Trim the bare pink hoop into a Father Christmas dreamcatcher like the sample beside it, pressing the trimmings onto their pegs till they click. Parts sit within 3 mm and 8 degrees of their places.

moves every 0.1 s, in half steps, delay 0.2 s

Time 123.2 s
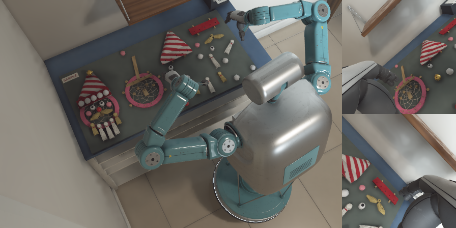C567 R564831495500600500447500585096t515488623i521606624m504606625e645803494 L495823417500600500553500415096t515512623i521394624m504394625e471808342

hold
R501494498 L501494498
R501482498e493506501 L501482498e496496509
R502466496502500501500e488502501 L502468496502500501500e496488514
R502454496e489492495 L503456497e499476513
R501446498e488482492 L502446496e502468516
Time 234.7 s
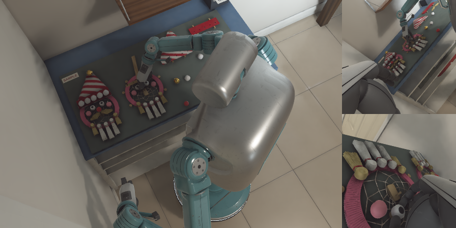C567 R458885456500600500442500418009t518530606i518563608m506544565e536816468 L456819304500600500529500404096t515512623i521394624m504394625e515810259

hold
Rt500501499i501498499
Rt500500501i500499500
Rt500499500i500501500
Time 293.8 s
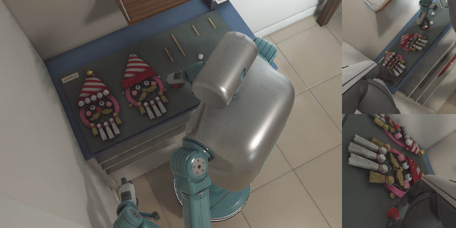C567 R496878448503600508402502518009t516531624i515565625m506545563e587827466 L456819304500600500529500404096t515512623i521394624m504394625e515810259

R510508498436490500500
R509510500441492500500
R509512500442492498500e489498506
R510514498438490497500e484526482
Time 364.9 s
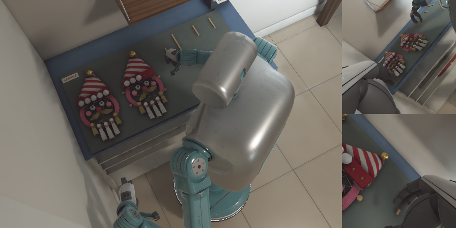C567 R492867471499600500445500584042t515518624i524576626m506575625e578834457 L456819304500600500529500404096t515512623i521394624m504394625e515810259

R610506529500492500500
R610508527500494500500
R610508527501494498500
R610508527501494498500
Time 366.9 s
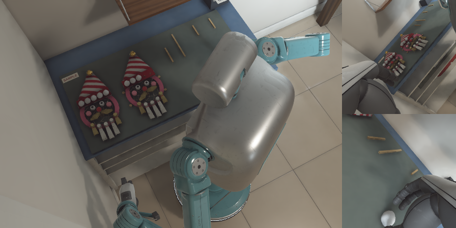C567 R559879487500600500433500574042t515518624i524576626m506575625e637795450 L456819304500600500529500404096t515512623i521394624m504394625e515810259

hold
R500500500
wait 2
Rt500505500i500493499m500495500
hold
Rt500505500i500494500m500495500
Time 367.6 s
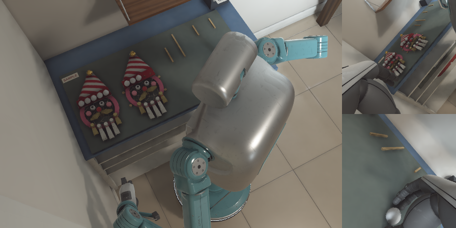C567 R559882487500600500433500574042t515518624i524576626m506575625e636798449 L456819304500600500529500404096t515512623i521394624m504394625e515810259

Rt500504500i499495500m500495500
Rt500504500i500495500m500495500
Rt500504500i500494500m500495500
Rt500504500i500495500m500495500
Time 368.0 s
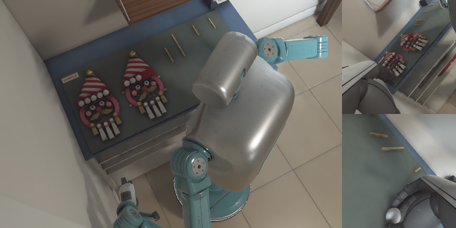C567 R559882487500600500433500574029t515524624i524568626m506569625e636798449 L456819304500600500529500404096t515512623i521394624m504394625e515810259

Rt499500500i499500500m500495500
Rm500495500
Rt500505499i500496499m500499499
Rt501509498i500495499
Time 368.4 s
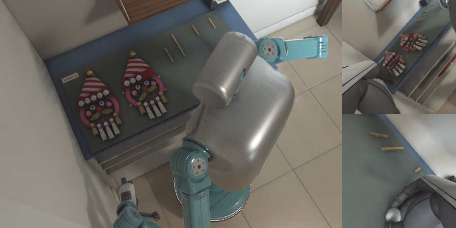C567 R559882487500600500433500574023t515526625i524564626m506563626e636798449 L456819304500600500529500404096t515512623i521394624m504394625e515810259

Rt501507498i500496499
R498492499t501506499
R495474498t501506499m500498499
R478462495i499496499
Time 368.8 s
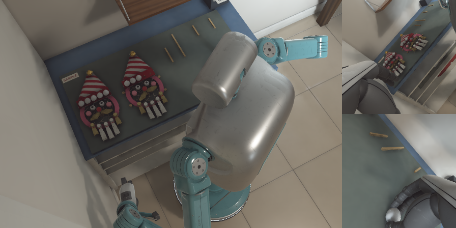C567 R559882487500600500433500574022t515527624i524563626m506563625e636798449 L456819304500600500529500404096t515512623i521394624m504394625e515810259

R452464490t501507499
R426472485
R404480479
R392484476t501507498i499495499
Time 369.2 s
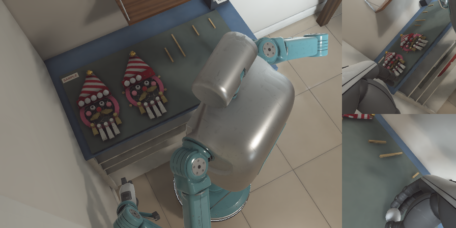C567 R554876486500600500433500574022t515527624i524563626m506563625e635798451 L456819304500600500529500404096t515512623i521394624m504394625e515810259

R390486477t501508498m500497499
R391488476t501509498
R389490475i499494498
R388492477t501508498
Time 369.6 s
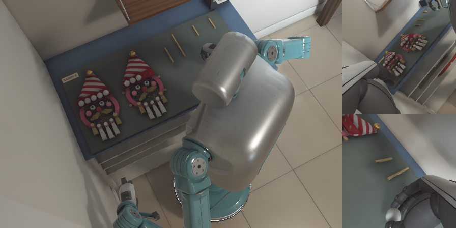C567 R533872482500600500433500574021t515527624i524563626m506563625e622812458 L456819304500600500529500404096t515512623i521394624m504394625e515810259

R388492477500498500500
R386492476
R386494476
R389496475
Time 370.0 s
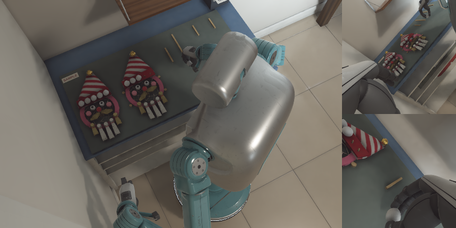C567 R510871476501600500433500574021t515527624i524563625m506563625e600828458 L456819304500600500529500404096t515512623i521394624m504394625e515810259

R391500476499498502500e391518489
R391500476
R390502477
R391502476
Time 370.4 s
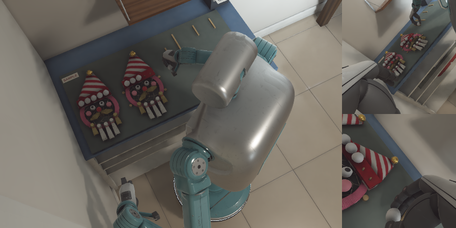C567 R486870471501600500432501574021t515527624i524563625m506563625e575836455 L456819304500600500529500404096t515512623i521394624m504394625e515810259

R397502476
R419508480e426480498
R450518489e458482510
R477520497e483492508
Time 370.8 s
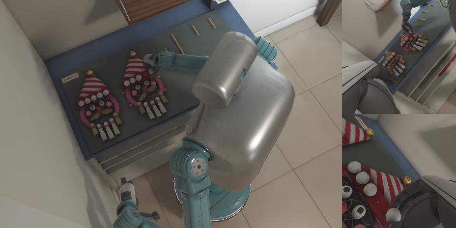C567 R464871466501600500432501573021t515527624i524563625m506563625e553835451 L456819304500600500529500404096t515512623i521394624m504394625e515810259

Re497500501
hold
hold
hold
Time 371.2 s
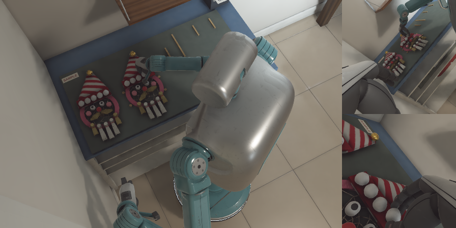C567 R457874464500600500432500573021t515527624i524563625m506563625e546833452 L456819304500600500529500404096t515512623i521394624m504394625e515810259

R501504503
R500508504
R499512502
R500512500
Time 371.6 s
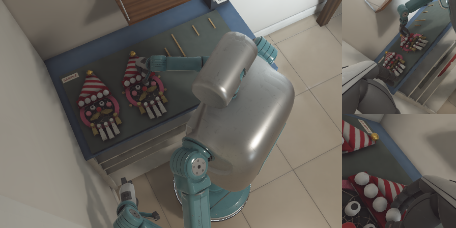C567 R457874465500600500432500573021t515527624i524563625m506563625e547833452 L456819304500600500529500404096t515512623i521394624m504394625e515810259

R500512500
R500512500
hold
hold
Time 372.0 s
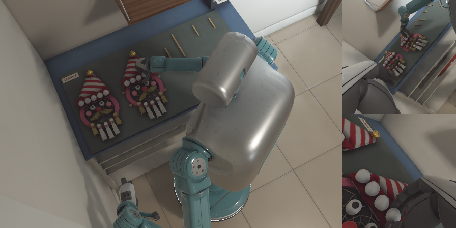C567 R457877465500600500432500573021t515527624i524563625m506563625e547833451 L456819304500600500529500404096t515512623i521394624m504394625e515810259

hold
Rt501504499i500497499m500499499
Rt500499500i500499500m500499500
Ri500501500m500501500
Rt500499500i500502500m500502500
Rt500498500i500502500m500503500
Rt500497500i500503500m500503500
Rt500492500i499510500m500509500
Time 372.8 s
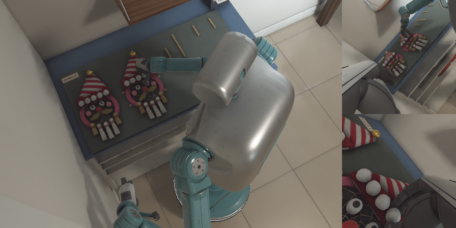C567 R457877465500600500432500573024t515525624i524565626m506564625e547833451 L456819304500600500529500404096t515512623i521394624m504394625e515810259

Rt500494500i500509500m500509500
hold
hold
hold
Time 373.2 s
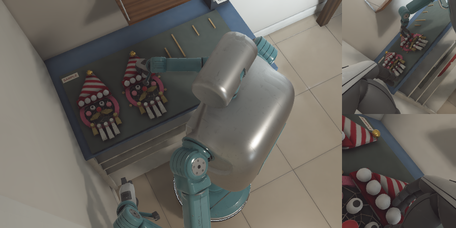C567 R457877465500600500432500573039t515519624i524573626m506572625e547833451 L456819304500600500529500404096t515512623i521394624m504394625e515810259

hold
R500490500
R500472500
R499458502
R499458502
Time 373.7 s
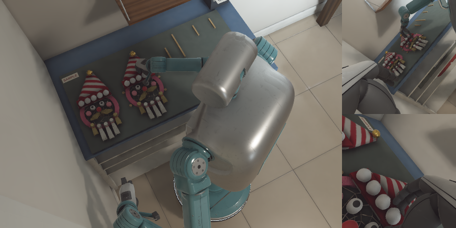C567 R457877465500600500432500573042t515518624i524575626m507575625e547833451 L456819304500600500529500404096t515512623i521394624m504394625e515810259

R500468500
hold
hold
hold
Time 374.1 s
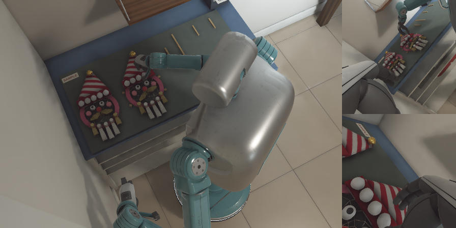C567 R457869465500600500432500573042t515518624i524575626m507575625e546832452 L456819304500600500529500404096t515512623i521394624m504394625e515810259

hold
hold
Re502508481
Re500516461
Re499518447
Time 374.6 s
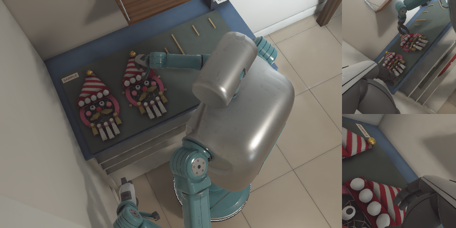C567 R457868465500600500432500573042t515518624i524575626m507575625e546832453 L456819304500600500529500404096t515512623i521394624m504394625e515810259

R500500500502500501500e497516448
Re498510464
hold
R500500500500500500500
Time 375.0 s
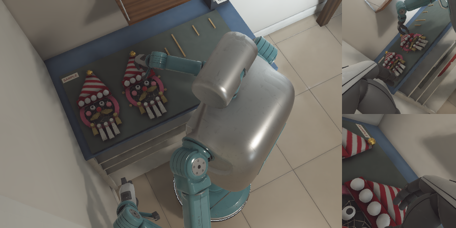C567 R457868465500600500432500573042t515518624i524575626m507575625e545835443 L456819304500600500529500404096t515512623i521394624m504394625e515810259

hold
hold
R508498512500492500500e512498523
R515498526500484500500e525498537
R526498544500476500500e537496549
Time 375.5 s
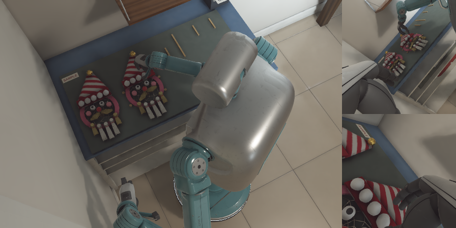C567 R457868465500600500432500573042t515518624i524575626m507575625e545836441 L456819304500600500529500404096t515512623i521394624m504394625e515810259

R533496554500468500500
R539496561500464500500
R540496564500462500500
R542496558500462500500
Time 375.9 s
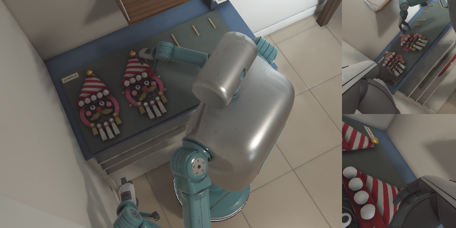C567 R462867474500600501419499558042t515518624i524575626m507575625e552835451 L456819304500600500529500404096t515512623i521394624m504394625e515810259

R545496551498462499500
R556498540498466499500
R568500530500470500500
R587502510500480500500
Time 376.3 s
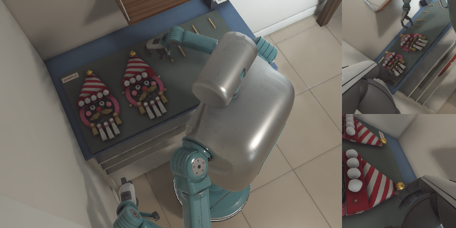C567 R472867486500600500406500534042t515518624i524575626m507575625e563831463 L456819304500600500529500404096t515512623i521394624m504394625e515810259

R604504493500488500500
R610506479498494499500
R610506470498494499500
R609506467500494500500
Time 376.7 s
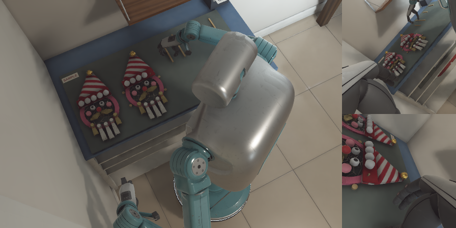C567 R491867487500600501402499521042t515518624i524575626m507575625e582827468 L456819304500600500529500404096t515512623i521394624m504394625e515810259

R609508467500494500500
R609508465498494499500
R609508465499494497500
R609508465499494497500e595434463
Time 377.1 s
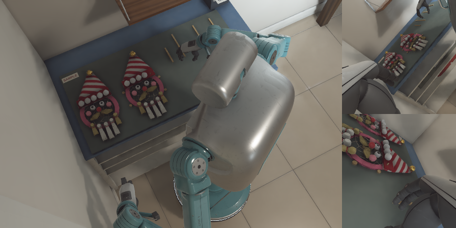C567 R514868480499600500401499517042t515518624i524575626m507575625e606819466 L456819304500600500529500404096t515512623i521394624m504394625e515810259

R609508465501494498500
R611508466500494500500
R611508466499494497500e574422447
R611508466499494497500e564434430
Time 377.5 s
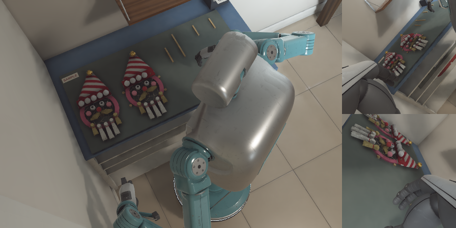C567 R536869473499600501401499512042t515518624i524575626m507575625e627805458 L456819304500600500529500404096t515512623i521394624m504394625e515810259

R611508466499494497500e555456400
R606508468501494498500e537494361
R596510470501494498500e519516349
R567518477e500526386
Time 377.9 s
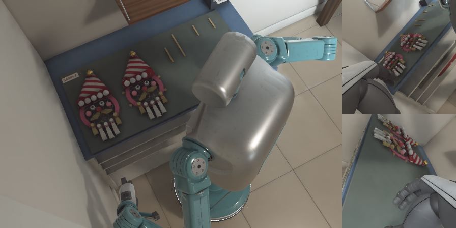C567 R559871467500600500400500508042t515518624i524575626m507575625e641792443 L456819304500600500529500404096t515512623i521394624m504394625e515810259

R537524486e490528434
R513518495e489524471
Re497508492
hold
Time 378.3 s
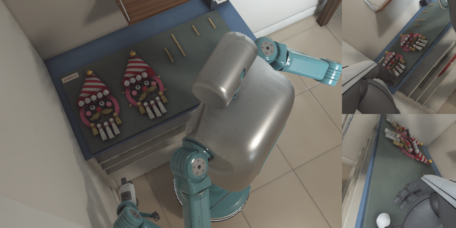C567 R572874463500600500400500506042t515518624i524575626m507575625e642796419 L456819304500600500529500404096t515512623i521394624m504394625e515810259

hold
hold
R500516500e490520489
R500532500499498502500e479540478
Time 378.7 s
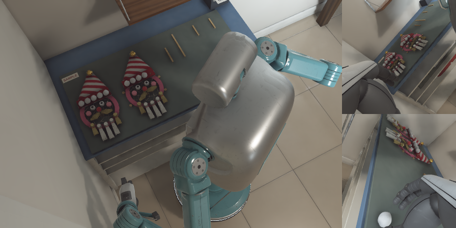C567 R572875463500600500400500506042t515518624i524575626m507575625e642797418 L456819304500600500529500404096t515512623i521394624m504394625e515810259

R498536499e475546473
R498532499e476540476
R500520500e483526484
hold
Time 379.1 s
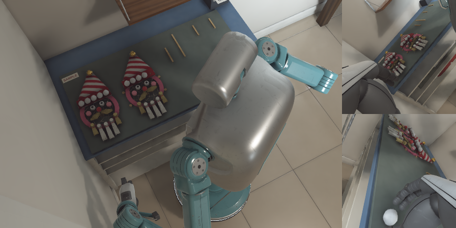C567 R571880462499600500400499505042t515518624i524575626m507575625e638803415 L456819304500600500529500404096t515512623i521394624m504394625e515810259

R500500500
hold
hold
Rt500506500i500494500m500496500
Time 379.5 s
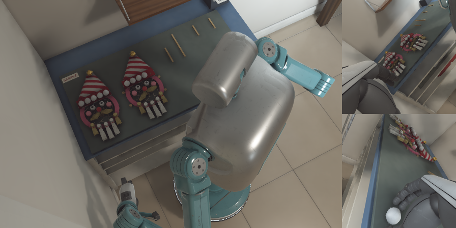C567 R571882462499600500400499505042t515518624i524575626m507575625e636807413 L456819304500600500529500404096t515512623i521394624m504394625e515810259

hold
Rt500505500i500494500m500496500
Rt500504500i500494500m500496500
Rt500504500i500494500m500496500
Rt500504500i500494500m500496500
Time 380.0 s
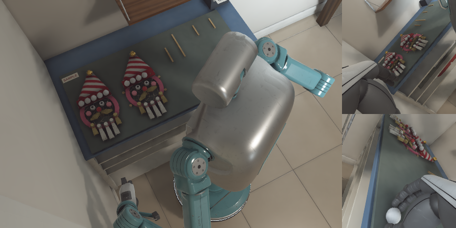C567 R571882462499600500400499505032t515523624i524569626m506571625e636806413 L456819304500600500529500404096t515512623i521394624m504394625e515810259

Rt500504500i500494500m500496501
Rt500499500i500499500m500496501
Rm500495500
Ri499500499m500494500
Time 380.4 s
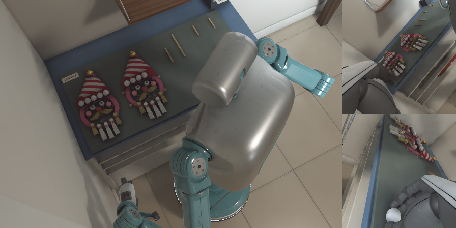C567 R571882462499600500400499505024t515526625i524564626m506567625e636806413 L456819304500600500529500404096t515512623i521394624m504394625e515810259

Rm500494500
Rt500506499i499496499m500499499
Rt501511498i499494499m500499498
Rt501511498m500498498
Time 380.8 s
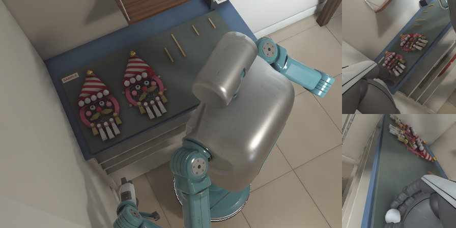C567 R571882462499600500400499505024t515524625i524563625m507561626e636806413 L456819304500600500529500404096t515512623i521394624m504394625e515810259

R497490501t500508498i500496499e498502495
R493472501t500507499m500498499e493506486
R474462504500506500500t500506499e488516484
R449464506500514500500e479530493
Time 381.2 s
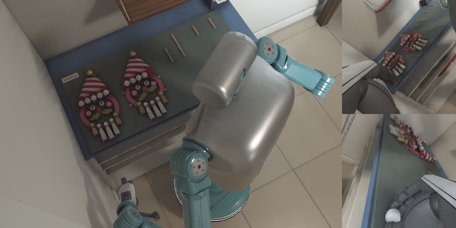C567 R571882462499600500400500505021t515526624i524562626m507562625e636807412 L456819304500600500529500404096t515512623i521394624m504394625e515810259

R422474509500520500500e464550502
R398482512500524500500e447568511
R386488515500528500500e433578518
R384488514500530500500e423576525
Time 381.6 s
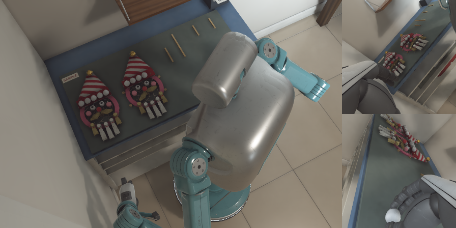C567 R562875464500600500401500513022t515526625i524562626m507562625e631813410 L456819304500600500529500404096t515512623i521394624m504394625e515810259

R384488514500530500500e422570533
R386490515500530500500e423558549
R384490514500528500500t502507498e416554550
R386492511500528500500t502508498e408548549
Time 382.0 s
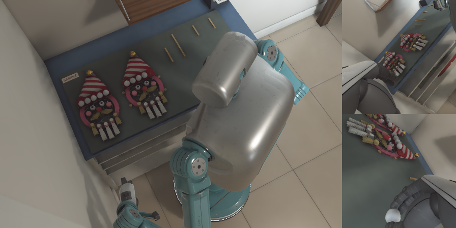C567 R538872467500600500406500534022t515526625i524562626m507562625e616828416 L456819304500600500529500404096t515512623i521394624m504394625e515810259

R385494508500530500500t502509498i499495499m499497499e406540550
R384496505500534500500e402530553
R383496503501536503500e399522551
R384498501501536503500i499494498m500497499e394512547
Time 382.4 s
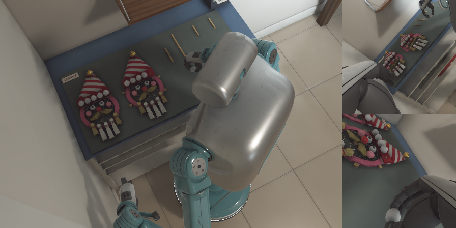C567 R516871469501600500413501550021t515526624i524562626m507562625e597839427 L456819304500600500529500404096t515512623i521394624m504394625e515810259

R384500499500536500500t501508498e388504545
R383502496500536500500e383494542
R386502495499534502500e384484540
R391502495499534502500e387472537
